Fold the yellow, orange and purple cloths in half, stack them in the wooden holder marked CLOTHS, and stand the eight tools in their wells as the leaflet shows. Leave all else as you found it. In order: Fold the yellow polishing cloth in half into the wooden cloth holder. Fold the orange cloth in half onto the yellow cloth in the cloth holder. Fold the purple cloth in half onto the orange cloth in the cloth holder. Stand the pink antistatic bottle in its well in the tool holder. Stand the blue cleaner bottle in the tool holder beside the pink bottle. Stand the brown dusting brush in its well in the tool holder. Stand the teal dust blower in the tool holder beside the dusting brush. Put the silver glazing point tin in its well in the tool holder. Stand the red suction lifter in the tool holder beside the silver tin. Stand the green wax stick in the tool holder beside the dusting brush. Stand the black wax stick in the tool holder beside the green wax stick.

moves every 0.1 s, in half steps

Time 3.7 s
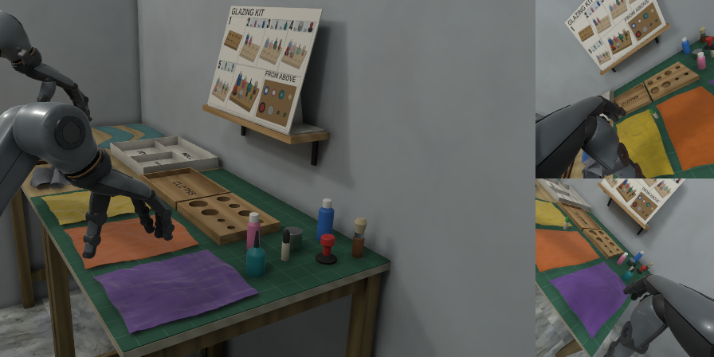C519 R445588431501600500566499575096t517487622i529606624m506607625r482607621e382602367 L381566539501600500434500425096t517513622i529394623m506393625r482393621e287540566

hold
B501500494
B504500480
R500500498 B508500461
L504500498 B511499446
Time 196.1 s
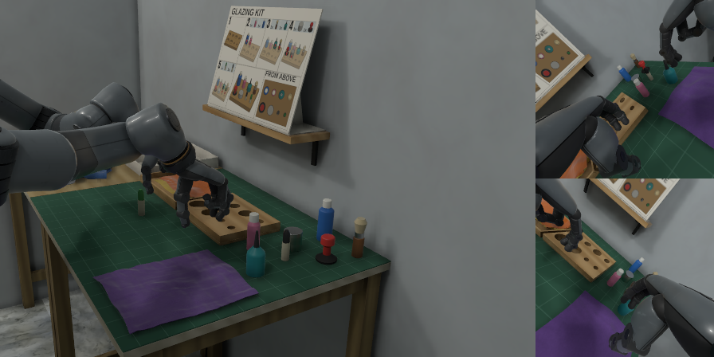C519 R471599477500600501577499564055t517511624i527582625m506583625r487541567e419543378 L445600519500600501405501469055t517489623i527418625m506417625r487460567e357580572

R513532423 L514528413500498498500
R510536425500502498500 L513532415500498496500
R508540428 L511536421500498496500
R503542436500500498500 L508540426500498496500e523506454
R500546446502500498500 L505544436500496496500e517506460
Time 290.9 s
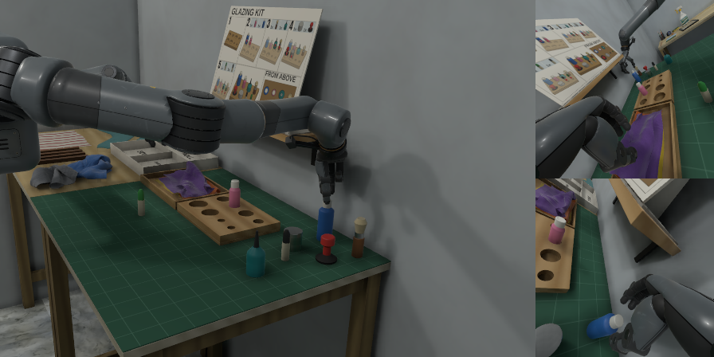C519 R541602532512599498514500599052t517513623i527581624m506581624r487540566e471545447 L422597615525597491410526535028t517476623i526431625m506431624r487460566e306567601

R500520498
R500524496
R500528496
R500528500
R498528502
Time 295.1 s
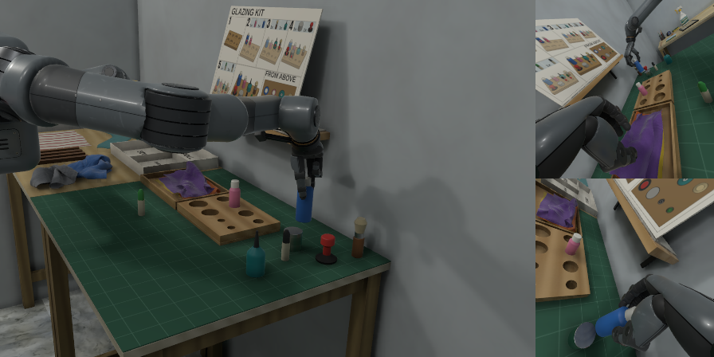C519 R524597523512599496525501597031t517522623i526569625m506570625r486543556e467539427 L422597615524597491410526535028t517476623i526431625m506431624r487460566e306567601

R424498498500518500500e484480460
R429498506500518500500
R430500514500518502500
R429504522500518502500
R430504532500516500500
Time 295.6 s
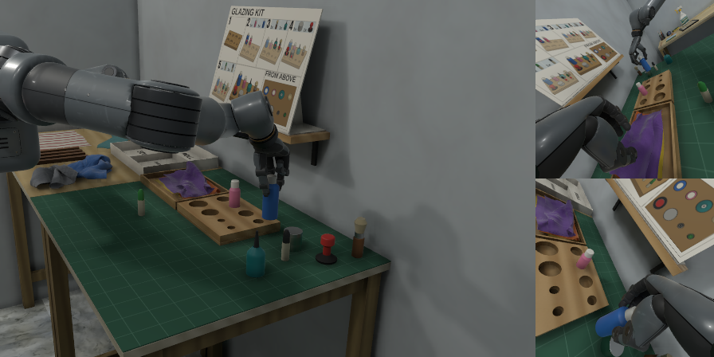C519 R504598526511599494541501591031t517522623i526569625m506570625r486543556e465537420 L422597615524597491410526535028t517476623i526431625m506431624r487460566e306567601

R431506539500516500500
R435506545500516502500
R440504548500516502500
R444504550500516500500
R446504550500514500500e515524550
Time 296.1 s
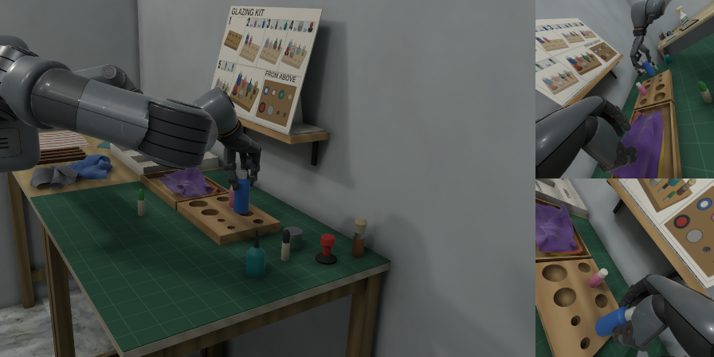C519 R487599538509599493554501584031t517522623i526569625m506570625r486543556e467545429 L422597615524597491410526535028t517476623i526431625m506431624r487460566e306567601

R448502553500514500500
R448500555500514500500
R449502557500514500500
R453504559500514500500
R457504564500512500500
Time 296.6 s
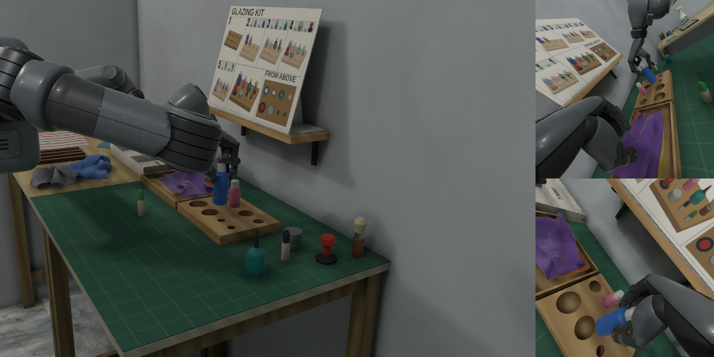C519 R474600553508599492565501576031t517522623i526569625m506570625r486543556e469553446 L422596615524597491410526535028t517476623i526431625m506431624r487460566e306567601

R460504568500512498500e499512584
R466504573500512498500
R478504574500510500500
R495506564500508500500
R512506552500508500500
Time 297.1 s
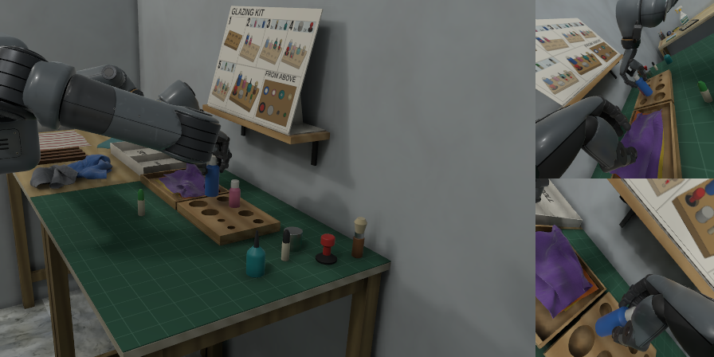C519 R468602572508599490572501569031t517522623i526569625m506570625r486543556e467556469 L422597615524597491410526535028t517476623i526431625m506431624r487460566e306567601

R528506541500506500500
R534508534502504500500
R530512523
R519518512t500508498i500495498m500494498
R508516505500500498500
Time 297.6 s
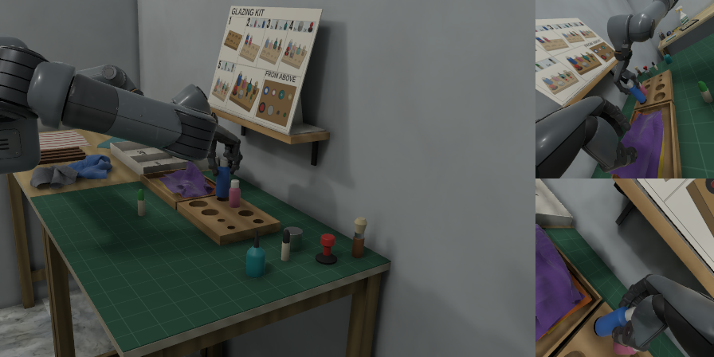C519 R475606579507599490574501567031t517522623i526569625m506570625r486543556e464556476 L422597615524597491410526535028t517476623i526431625m506431624r487460566e306567601

R504512500
hold
hold
hold
R502500498
R502502500
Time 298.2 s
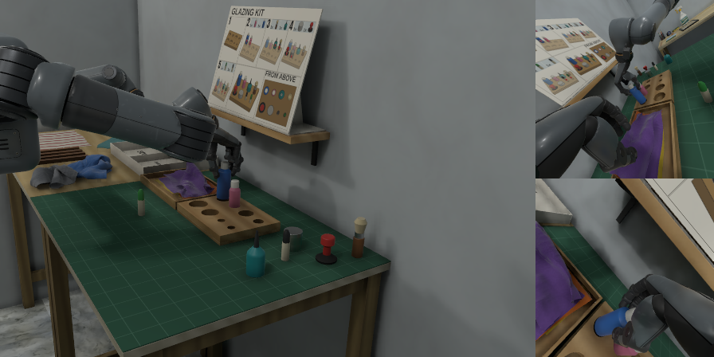C519 R475607579508599491574501567031t516521623i525569624m506569625r486543556e464557476 L422597615525597491410526535028t517476623i526431625m506431624r487460566e306567601

R502504500
R500504500
R500506500
R500506500
R500508498
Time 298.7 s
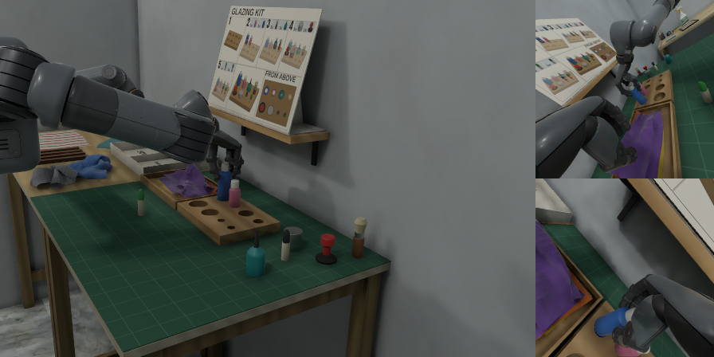C519 R476609579508599491574501567031t516521623i525569624m506569625r486543556e464558476 L422597615525597491410526535028t517476623i526431625m506431624r487460566e306567601

R498512498
R500512500
R500512500
R500510500e500498502
R498508500
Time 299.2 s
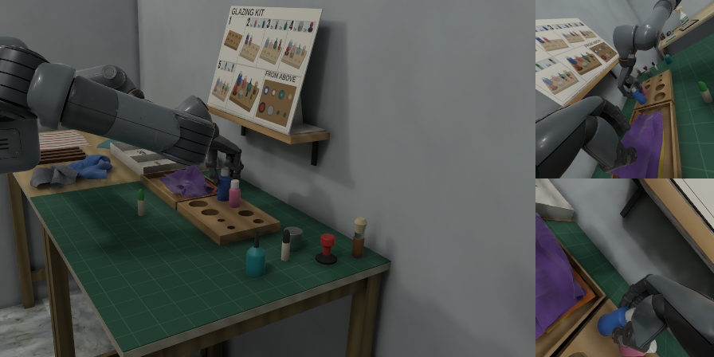C519 R476612579508599491574501567031t516521623i525569624m506569625r486543556e463559476 L422596615525597491410526535028t517476623i526431625m506431624r487460566e306567601

R500504500
R500506500
hold
R500504498
hold
hold
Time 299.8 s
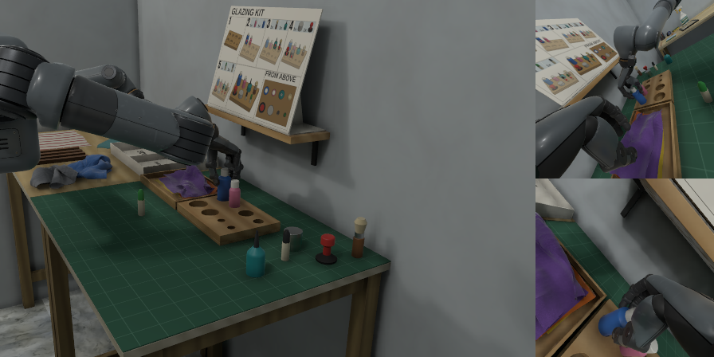C519 R475612579508599491574500567031t516521623i525568624m506569624r486543556e463559476 L422597615525597491410526535028t517476623i526431625m506431624r487460566e306567601

R500504498t501507499i500498500m500497499
R498504498t500502500i500499500m500499500
Rt500499500i500501500m500501500
R498504496t500499500i500501500m500501500
Rt500498500i500502500m500502500
R498502498t500498500i500502500m500502500
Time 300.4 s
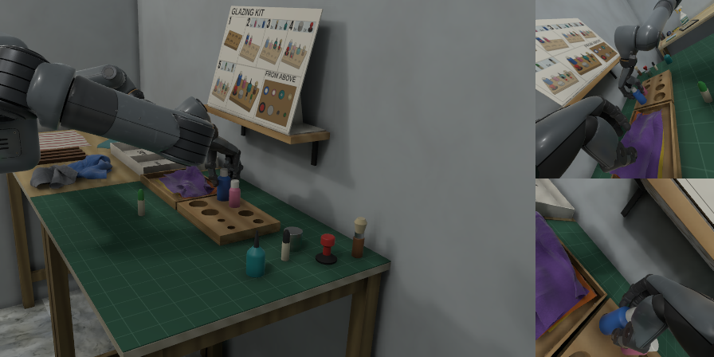C519 R475613579508599491574500567034t516520623i526570624m506571624r486543556e463559476 L422597615525597491410526535028t517476623i526431625m506431624r487460566e306567601

R498496498t500494500i501507500m500508500r500499502
R498490500t500493500i501509500m500509500r500499505
R500482500t500495500i501508500m500508500r500497506
R500476500r500498506
R500468500r500499505
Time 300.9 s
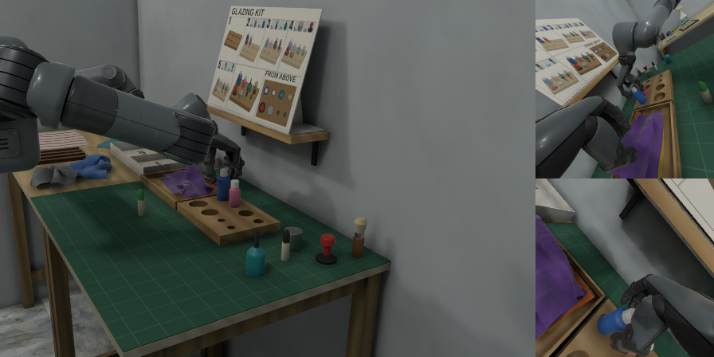C519 R475610579508599491574501567051t516513623i527580624m506581625r487540562e464558476 L422597615525597491410526535028t517476623i526431625m506431624r487460566e306567601

R502458498r500500504
R501450492
R500446484e514474485
R506464468500502500500r500500501
R513486455500504502500
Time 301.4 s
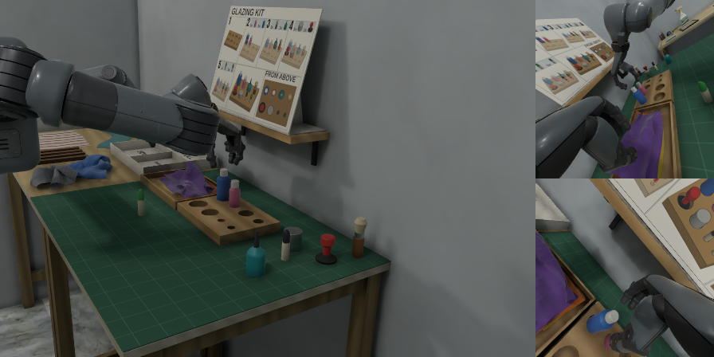C519 R475598575508599491574500567051t516513623i527580624m506581625r487540566e467553472 L422597615525597491410526535028t517476623i526431625m506431624r487460566e306567601

R523496440500504502500
R528498431500506502500
R533500423502508502500
R537500422502508500500e506492424
R539500424502510500500e504486426
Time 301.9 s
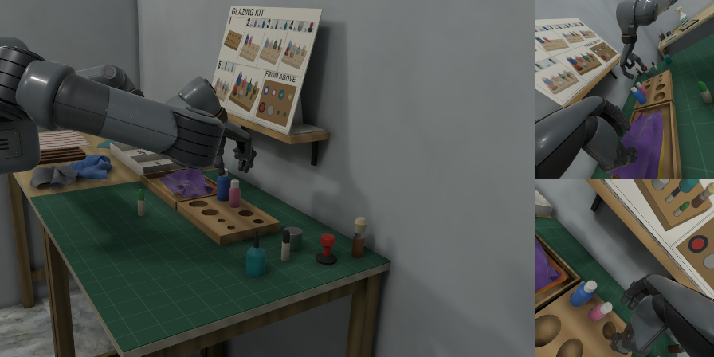C519 R483597556506599492578500562051t516513623i527580624m506581625r487540567e469553454 L422596615525597491410526535028t517476623i526431625m506431624r487460566e306567601

R540500428502510502500
R540500432500510502500
R540500434500512502500
R542500434502514502500
R542502434504514502500
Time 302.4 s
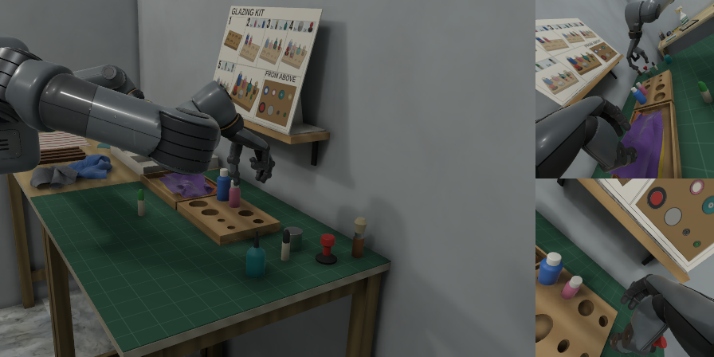C519 R494597538504600493585501553051t516513623i527580624m506581625r487540567e468550436 L422597615525597491410526535028t517476623i526431625m506431624r487460566e306567601

R539500436504516502500e488480446
R542502434502516502500
R541502436502518500500
R539502438504518500500
R539500440504518500500
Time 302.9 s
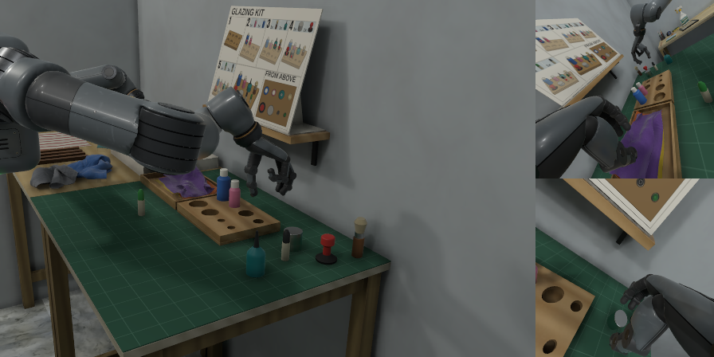C519 R506598520501600496592500540051t516513623i527580624m506581625r487540567e465546422 L422597615525597491410526535028t517476623i526431625m506431624r487460566e306567601

R541502440504520502500
R547502443504522502500
R554502448504524500500e490484479
R560502452504526500500
R563504457506526501500
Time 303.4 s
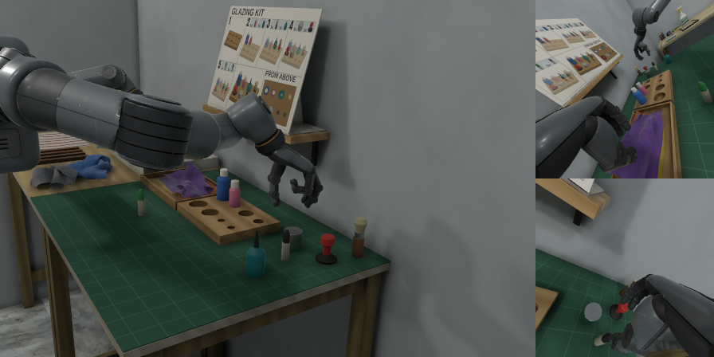C519 R519598506500600500598500519051t516513623i527580624m506581625r487540567e462542416 L422596615525597491410526535028t517476623i526431625m506431624r487460566e306567601

R566504465506526501500
R565504475506526499500
R560504487504526498500
R559504496504524498500
R561504509504524498500
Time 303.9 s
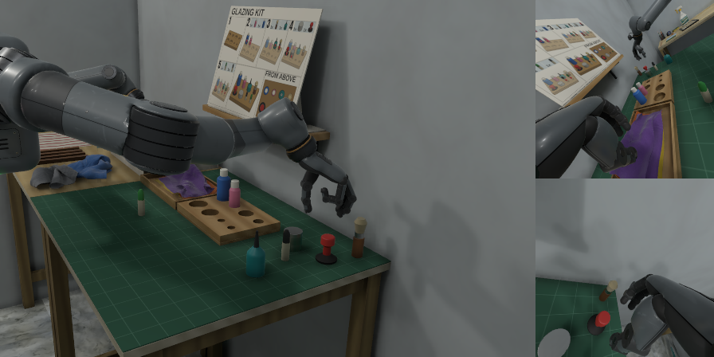C519 R537599500500600506600501495051t516513623i527580624m506581625r487540567e464545421 L422596615525597491410526535028t517476623i526431625m506431624r487460566e306567601

R566504517504524498500
R566504523504520498500e521514563
R559506527504516498500e519512564
R549504526502510496500e514510556
R538506522500506496500e509506547
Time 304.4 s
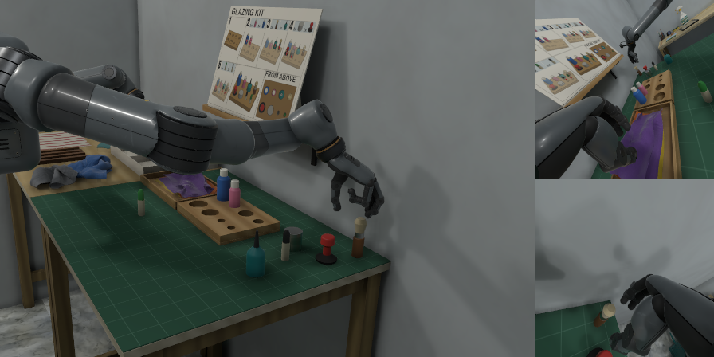C519 R553600507501600510598501478051t516513623i527580624m506581625r487540567e469550437 L422597615524597491410526535028t517476623i526431625m506431624r487460566e306567601

R526508517500502498500
R517512512
R511512507
R507508507
hold
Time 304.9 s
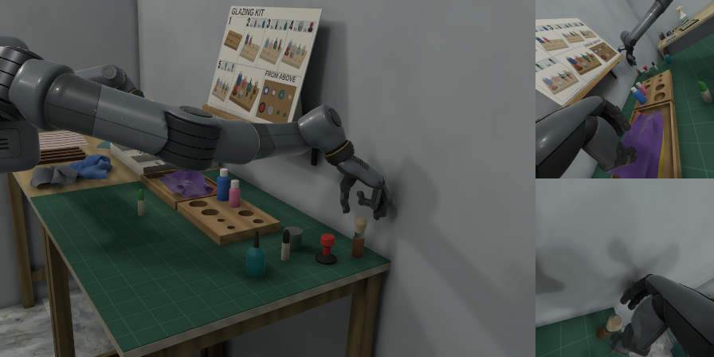C519 R558603510502599510597500478051t516513623i527580624m506581625r487540567e469551444 L422597615524597491410526535028t517476623i526431625m506431624r487460566e306567601

hold
hold
R500506500t501502500m500499500
R502514502t501506500i500498500m500497500r500500499
R502522504t500502500m500498500r500501500
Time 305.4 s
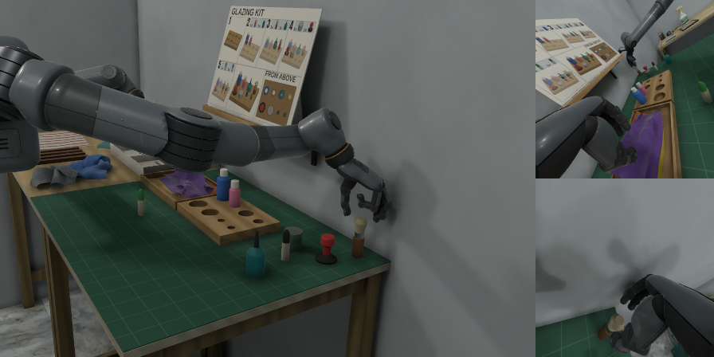C519 R558605510502599510597500477047t517516623i527580624m506580625r487540566e469552445 L422597615525597491410526535028t517476623i526431625m506431624r487460566e306567601

R502528504t500502500
R500532502t500506499i500496500m500497499r500500499
R500534500t500499500i500499500m500499500r500499500
R500534500
R500534500r500500501
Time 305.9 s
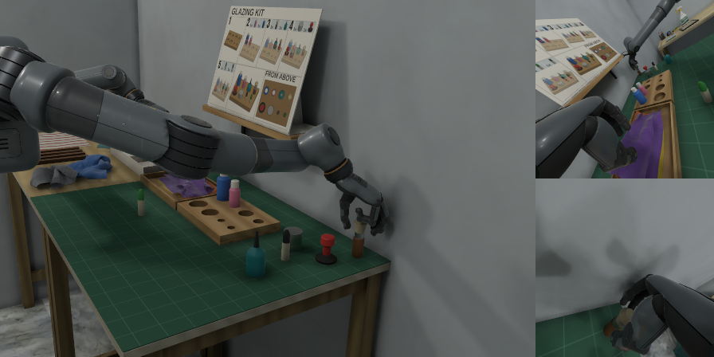C519 R559614511502599510597500477045t517516623i526577624m506578624r487540566e469555447 L422597615525597491410526535028t517476623i526431625m506431624r487460566e306567601

R498534500
R498532500
R500524500
R500516500
R500508500
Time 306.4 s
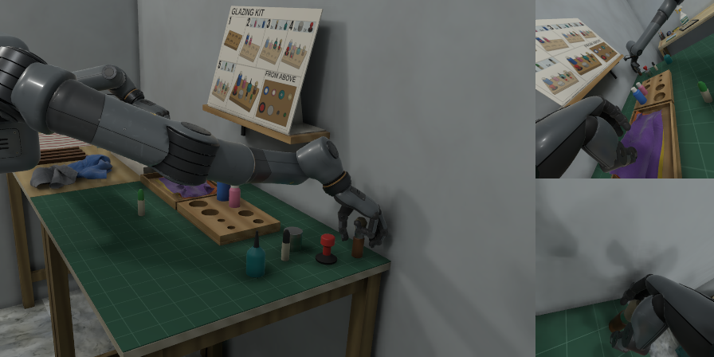C519 R559621511502599510597500478046t517515623i526578624m506578625r487540567e467559449 L422597615525597491410526535028t517476623i526431625m506431624r487460566e306567601

hold
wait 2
Rt500505500i500496500m500495500
hold
Rt500505500i500496500m500495500
Rt500504500i500496500m500495500
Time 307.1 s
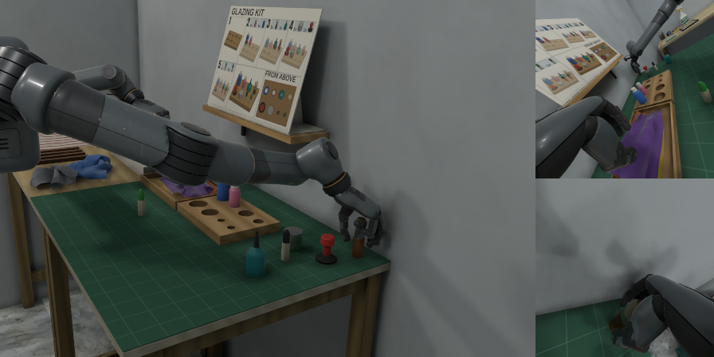C519 R559621511502599510597500478037t517520623i526574624m506573625r487540567e467559449 L422597615525597491410526535028t517476623i526431625m506431624r487460566e306567601

Rt500503500i500496500m500495500
Rt500503500i500496500m500495500
Rt500503500i500496500m500495500
Rt500503500i500496500m500495500
Rt500504500i500496500m500495500
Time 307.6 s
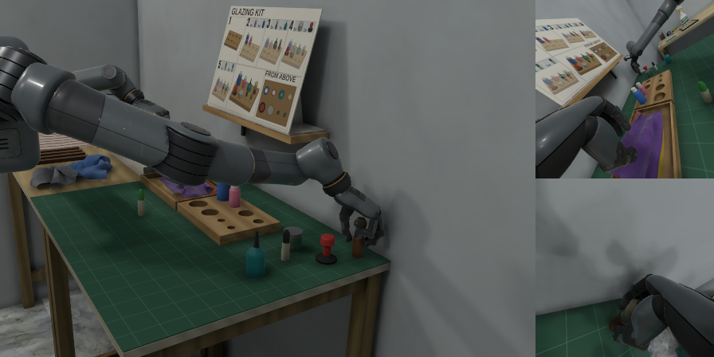C519 R559621511502599510597500477026t517524623i525567624m506565625r487540567e467559449 L422597615525597491410526535028t517476623i526431625m506431624r487460566e306567601

Rt500504500i500496500m500495500
Rt500504500i500496500m500495500
Rt500499500i500496500m500500499
Ri500496500m500500499
Ri500496500
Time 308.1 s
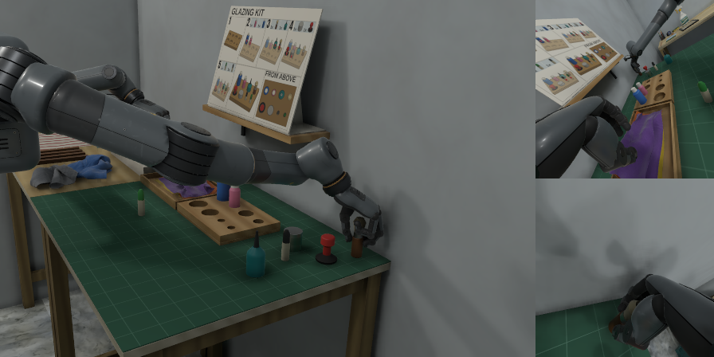C519 R559621511502599510597500477022t517524624i525562624m506563624r487540567e467559449 L422597615525597491410526535028t517476623i526431625m506431624r487460566e306567601

Ri500496500
Rt500504500i500501500
Rt501508499i500500499m500498500r500500498
Rt500506499m500499500r500500497
Ri500498499m500498499
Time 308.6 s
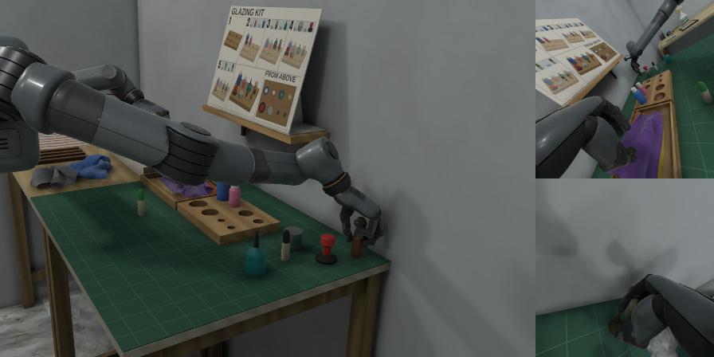C519 R559621511502599510597500478020t517527623i525562624m506563625r487540565e467559449 L422597615525597491410526535028t517476623i526431625m506431624r487460566e306567601

Rt500504499i500497500m500497499r500500497
Rt500505499i500496500r500500497
Rr500500497
Ri500497499
R500498500t501506499m500497499r500501498
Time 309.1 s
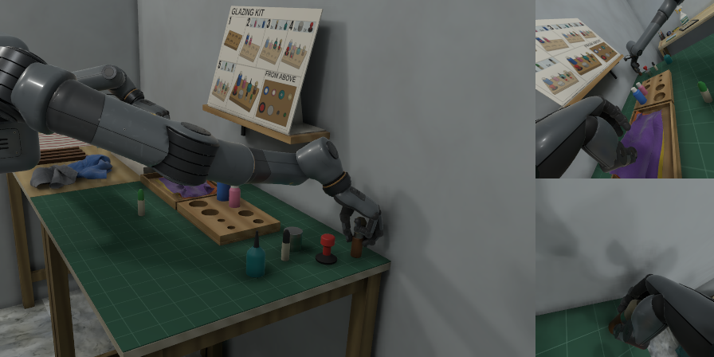C519 R559621511502599510597500477019t516526623i525561625m506563624r487540561e467559449 L422597615525597491410526535028t517476623i526431625m506431624r487460566e306567601

R500492500
R500482498r500501498
R498472498
R496460498500498498500r500501499
R496448498500496498500t501507499r500501499e507474477
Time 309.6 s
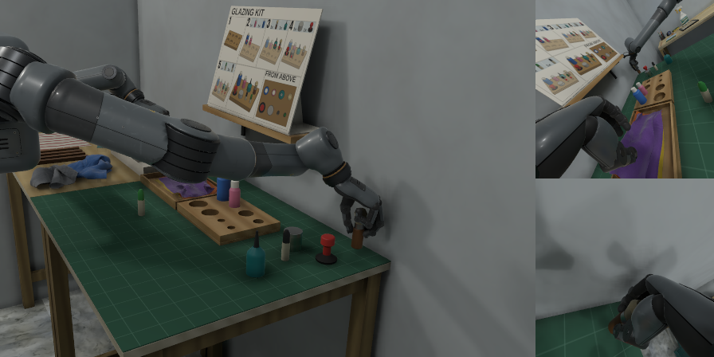C519 R558614510503599510598499478019t517526623i525561624m506563624r487542559e468557447 L422597615524597491410526535028t517476623i526431625m506431624r487460566e306567601

R489442493500492500500e506468464
R475436489500488500500i500497499
R461442486500484500500m500496499r500500499
R453458487500480500500t501508498i500496499
R443476490500476502500
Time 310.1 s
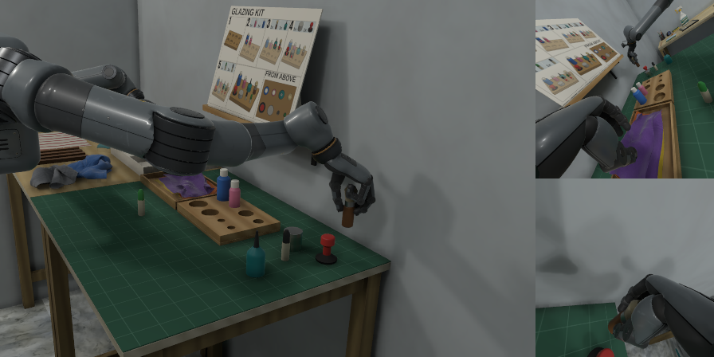C519 R549600507503599510600498493019t517527624i525561624m506563625r487542557e468549433 L422596615525597491410526535028t517476623i526431625m506431624r487460566e306567601

R432482496502472502500m500496498
R429488504502470502500r500501499
R432492513500470500500
R436498519500472500500e489482471
R437502527502474502500
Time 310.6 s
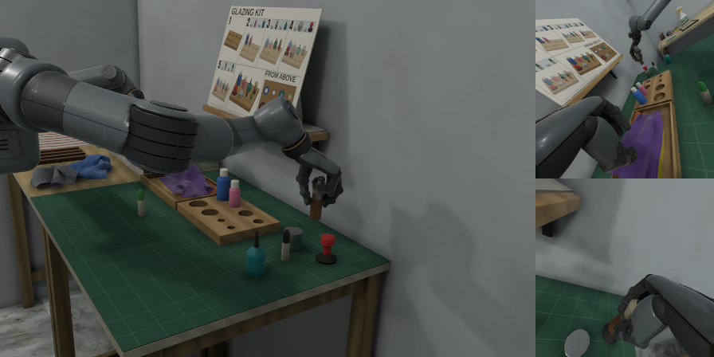C519 R530598510500599511598498519019t517527623i525561625m506563624r486543557e464545420 L422597615524597491410526535028t517476623i526431625m506431624r487460566e306567601

R438506535500476502500
R439508542500478502500
R443510546500480502500
R448512549500482500500
R454514553502484500500
